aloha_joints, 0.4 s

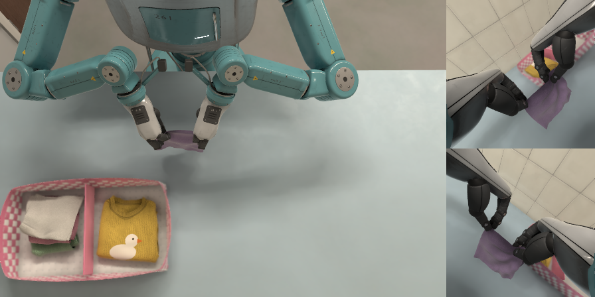R joints 68 29 -58 133 39 -97 74, 442 -39 955, 1 23 -97, 98 18 6, 0, tips 15 42 122, 23 53 125, 4 54 124. L joints 69 31 -59 134 40 -96 76, 442 46 955, 2 -24 -97, -99 16 -6, 0, tips 14 -42 123, 17 -55 125, 4 -52 123. Torso joints 244. Base. Camera 741 113 2042, -23 0 -97, -1 100 0
[1.201, 0.542, -1.033, 2.344, 0.692, -1.684, 1.329, 0.00, 0.014, -0.042, 0.123, 0.017, -0.055, 0.125, 0.004, -0.052, 0.123, 1.185, 0.511, -1.016, 2.329, 0.685, -1.697, 1.289, 0.00, 0.015, 0.042, 0.122, 0.023, 0.053, 0.125, 0.004, 0.054, 0.124, 0.244, 0.000, 0.000, 0.000]

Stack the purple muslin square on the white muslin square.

[1.201, 0.545, -1.032, 2.345, 0.693, -1.684, 1.327, 0.00, 0.019, -0.068, 0.110, 0.020, -0.037, 0.117, 0.005, -0.046, 0.120, 1.184, 0.512, -1.015, 2.329, 0.685, -1.696, 1.288, 0.00, 0.018, 0.066, 0.111, 0.019, 0.034, 0.116, 0.005, 0.047, 0.120, 0.244, 0.000, -0.124, 0.000]
